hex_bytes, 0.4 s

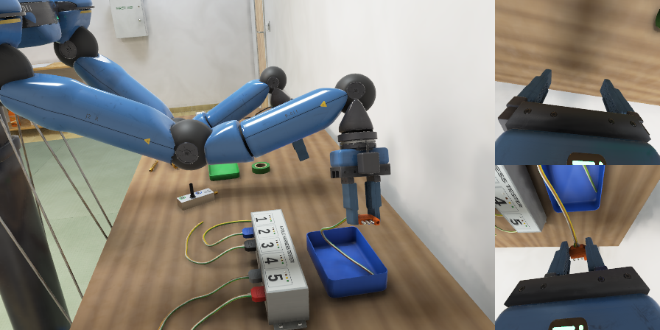R 179 391 668, -1 91 -40, 97 10 20, 31. L 122 442 1169, 31 95 -1, -5 3 100, 94. Base. Camera 562, -3 38 93, 100 8 0

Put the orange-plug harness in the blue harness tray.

A44841AA1742AAC89AC82800800800800800800000800800800
